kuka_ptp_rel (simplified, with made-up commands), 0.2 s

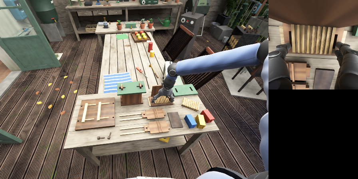R joints 90 46 -124 101 -53 -12 -127, 736 -329 38, 12 0 -99, 1 -100 0, 150, tips 0 -86 176, 15 85 178, -15 88 177. Torso joints 829. Base. Camera 137 -16 864, 67 -7 -73, -11 -99 0

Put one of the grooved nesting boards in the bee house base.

PTP_REL {A1 0.06, A2 0.01, A3 0.01, A4 0.05, A5 -0.06, A6 0.02, A7 0.04}
GRIP(148.7)
SET_middle({middle_x 0.0, middle_y -1.3, middle_z 0.4})
